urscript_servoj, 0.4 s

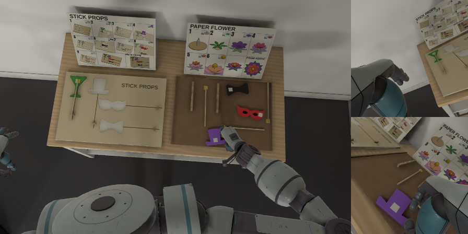R joints 96 110 -115 135 30 -26 49, 365 -463 37, 0 1 -100, 99 16 0, 11, tips 24 36 134, 26 81 135, 9 54 93. L joints 67 124 -59 144 70 -35 44, 403 465 271, 0 0 -100, -100 0 0, 119, tips 21 14 152, 30 -130 154, 6 -130 154. Torso joints 480. Base. Camera 162 -167 1504, 23 -4 -97, -13 -99 1
servoj([1.6685, 1.9162, -2.0110, 2.3604, 0.5196, -0.4544, 0.8480]) # right
rq_move(231) # right
set_thumb([0.024, 0.036, 0.134]) # right
set_index([0.026, 0.081, 0.135]) # right
set_middle([0.009, 0.054, 0.093]) # right
servoj([1.1710, 2.1575, -1.0283, 2.5090, 1.2188, -0.6028, 0.7610]) # left
rq_move(0) # left
set_thumb([0.021, 0.014, 0.152]) # left
set_index([0.030, -0.130, 0.154]) # left
set_middle([0.006, -0.130, 0.154]) # left
set_torso([0.480])
set_base([0.000, 0.000, 0.0000])

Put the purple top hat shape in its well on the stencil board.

servoj([1.6842, 1.9042, -2.0501, 2.3443, 0.4733, -0.4451, 0.8783]) # right
rq_move(230) # right
servoj([1.1710, 2.1575, -1.0272, 2.5096, 1.2182, -0.6044, 0.7617]) # left
set_base([0.000, 0.000, 0.0002])
